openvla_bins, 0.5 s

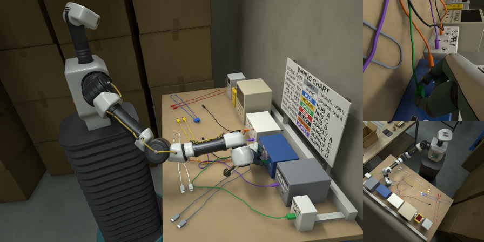R 353 179 1099, 77 47 42, -12 -54 83, 3, tips 14 33 124, 18 59 126, 7 45 63, -10 43 55, -22 42 50. Base. Camera 1658, -10 -84 -53

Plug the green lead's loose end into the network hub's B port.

128 128 128 129 129 128 23 126 101 138 128 154 140 128 128 128 128 128 128 128 128 128 128 128 128
